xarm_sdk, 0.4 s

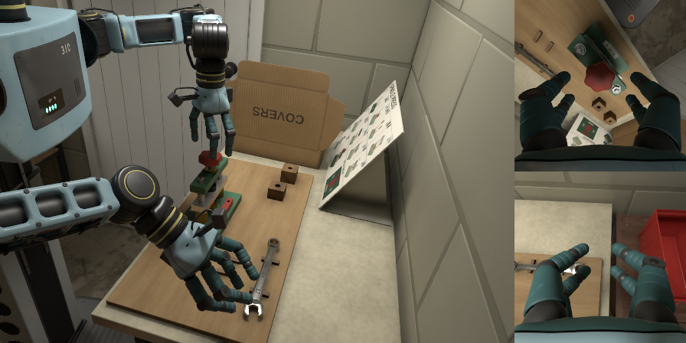R 533 -288 992, 76 -8 -65, -11 -99 0, 29, tips 19 -22 131, 19 23 131, -19 23 131, -19 -23 131. L 419 49 1063, 2 -3 -100, -60 80 -4, 80, tips 19 48 131, 19 -48 131, -19 -47 131, -19 48 131. Base. Camera 563 -669 1443, -4 85 -52, 99 9 7
right.set_servo_cartesian([533.4, -288.3, 992.2, 179.9, -49.7, -6.3])
right.set_gripper_position(220)
right.move_thumb(18.8, -22.5, 130.8)
right.move_index(18.6, 22.6, 131.2)
right.move_middle(-18.6, 22.7, 130.6)
right.move_ring(-18.6, -22.5, 131.0)
left.set_servo_cartesian([419.1, 48.9, 1062.5, -178.0, -0.1, -143.1])
left.set_gripper_position(606)
left.move_thumb(18.7, 48.1, 131.2)
left.move_index(18.6, -47.7, 131.4)
left.move_middle(-18.6, -47.5, 131.4)
left.move_ring(-18.6, 47.8, 131.2)
base.move(0.0, 0.0, 0.0)

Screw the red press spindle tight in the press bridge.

right.set_servo_cartesian([533.1, -287.1, 992.7, 179.8, -49.7, -6.2])
right.set_gripper_position(221)
right.move_index(18.6, 22.8, 131.2)
right.move_middle(-18.6, 22.2, 130.6)
right.move_ring(-18.6, -22.9, 131.0)
left.set_servo_cartesian([418.8, 119.1, 1089.4, -163.8, -15.6, -104.2])
left.set_gripper_position(607)
left.move_thumb(18.5, 48.3, 130.6)
left.move_index(18.6, -47.6, 131.4)
left.move_middle(-18.6, -48.3, 131.1)
left.move_ring(-18.6, 48.7, 131.0)
